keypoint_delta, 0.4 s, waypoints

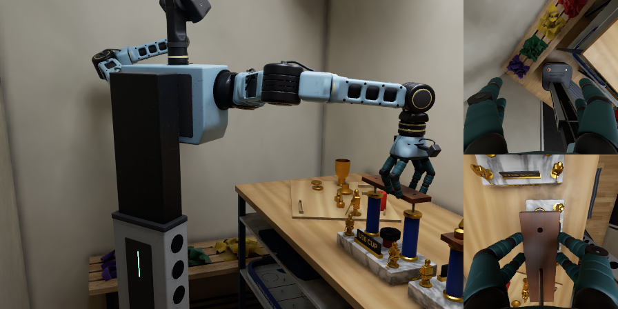R 416 331 1005, -1 100 0, -96 -1 -28, 48, tips 19 -33 130, 19 32 131, -19 32 131, -19 -32 131. L -202 192 1784, 0 100 0, 85 0 -53, 112, tips 19 66 131, 19 -66 131, -19 -66 131, -19 66 131. Base. Camera 534, 0 23 97, 100 1 0

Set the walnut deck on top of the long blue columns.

R501515501485499498514499507t500513498i500476493m500476493r500525493 L500500500500500500500500500 B500500500
